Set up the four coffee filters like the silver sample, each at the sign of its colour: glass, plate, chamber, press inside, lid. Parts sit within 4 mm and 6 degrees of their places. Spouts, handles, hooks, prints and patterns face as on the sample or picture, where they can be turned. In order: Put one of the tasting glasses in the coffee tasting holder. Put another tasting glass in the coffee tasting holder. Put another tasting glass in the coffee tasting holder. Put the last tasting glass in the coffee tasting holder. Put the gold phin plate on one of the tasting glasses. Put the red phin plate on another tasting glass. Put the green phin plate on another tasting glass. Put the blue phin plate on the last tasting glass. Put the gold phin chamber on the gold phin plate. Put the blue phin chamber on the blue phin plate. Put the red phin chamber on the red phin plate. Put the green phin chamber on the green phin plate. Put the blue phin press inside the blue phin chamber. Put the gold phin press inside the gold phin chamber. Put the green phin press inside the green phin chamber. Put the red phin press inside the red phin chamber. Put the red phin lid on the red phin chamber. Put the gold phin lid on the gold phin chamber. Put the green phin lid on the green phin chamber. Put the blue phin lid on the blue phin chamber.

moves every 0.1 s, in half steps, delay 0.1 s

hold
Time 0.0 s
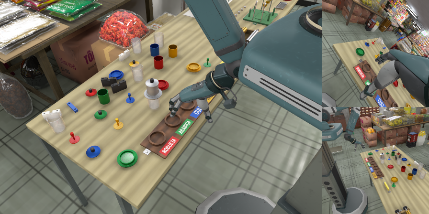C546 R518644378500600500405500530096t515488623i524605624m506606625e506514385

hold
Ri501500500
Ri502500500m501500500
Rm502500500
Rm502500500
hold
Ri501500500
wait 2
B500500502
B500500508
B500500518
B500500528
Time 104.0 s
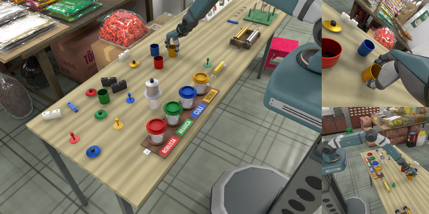C546 R509686537499600501441499581043t515518624i524575625m506576625e566569466

R505478489
R509460475i499494499
R518446447502498501500
R527446420500496500500
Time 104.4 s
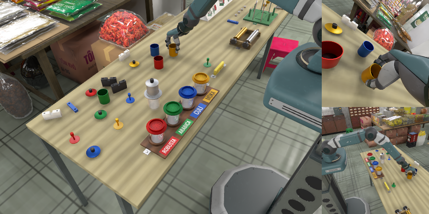C546 R511680534499600501441498581042t515518624i524575626m506575625e566560464

R532448406500494500500
R535454401498494499500
R536458399498494499500
R536460399498492499500
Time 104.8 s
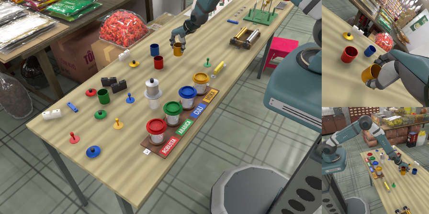C546 R518670515499600502438498578042t515517624i524574626m506575625e569542455

R534460398498492499500
R534464395498492499500
R535466393498490499500
R535470393498490499500
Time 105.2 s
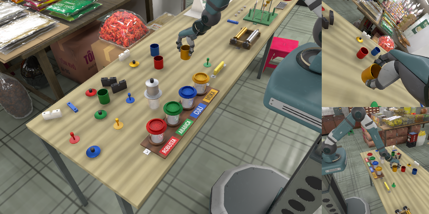C546 R525662494499600502433498575042t515517624i524574626m506575625e573528445

R535472393498490499500
R535476393498488499500
R535484396498488499500
R533496404498488499500
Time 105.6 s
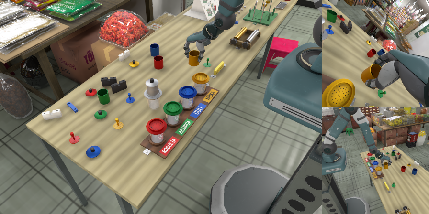C546 R533656473499600502428498569042t515517624i524574626m506575625e576519435

R522510428498490499500
R512518457500494500500
R503516481
R500508493498498499500
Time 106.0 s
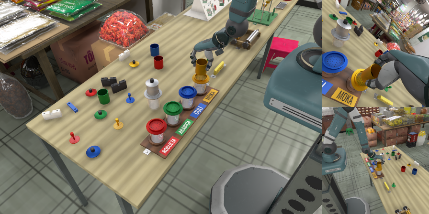C546 R537658460499600501424498565042t515517624i524574626m506575625e574520433

hold
hold
hold
hold
R500504500
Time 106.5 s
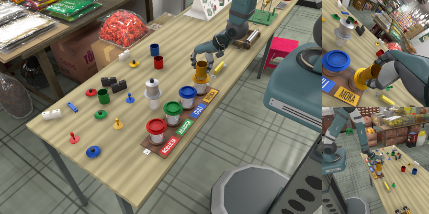C546 R537659460499600501423499564042t515517624i524574626m506575625e574520433

R500512500
R500518500
R500520500
R500518500
